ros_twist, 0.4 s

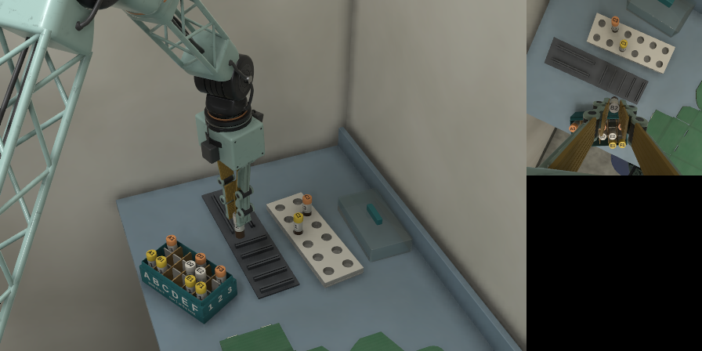R 543 -572 180, 0 -2 -100, -94 -33 1, 22. Base. Camera -511 -268 1165, 73 -25 -63, -35 -94 -3

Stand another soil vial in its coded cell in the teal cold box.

twist: {linear: {x: 0.044, y: 0.224, z: -0.002}, angular: {x: 0.01, y: 0.00, z: 0.25}}
gripper: {position: 0.018}
cmd_vel: {linear: {x: 0.000, y: 0.000}, angular: {z: 0.000}}
